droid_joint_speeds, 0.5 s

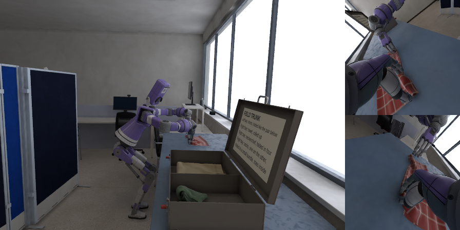R joints 110 59 -79 100 112 -64 -53, 498 -171 14, 0 2 -100, 6 100 2, 8, tips 16 39 122, 21 61 124, 4 63 124, -12 61 122. L joints 118 53 -80 104 111 -67 -43, 490 115 67, 0 0 -100, -1 100 0, 71, tips 15 -4 125, 21 -90 126, 4 -90 126, -12 -90 122. Torso joints 290. Base. Camera 307 -2293 543, 1 99 -12, 100 -1 3

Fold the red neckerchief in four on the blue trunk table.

[0.00, -0.02, 0.00, -0.02, 0.00, 0.00, 0.00, 1.00, 0.000, 0.006, -0.001, -0.001, -0.007, -0.001, 0.000, -0.007, 0.000, 0.000, -0.010, 0.000, 0.00, 0.00, 0.00, 0.00, 0.00, 0.00, 0.00, 0.26, 0.000, 0.000, 0.000, 0.000, 0.000, 0.000, 0.000, 0.000, 0.000, 0.000, 0.000, 0.000, 0.000, 0.000, 0.000, 0.000]
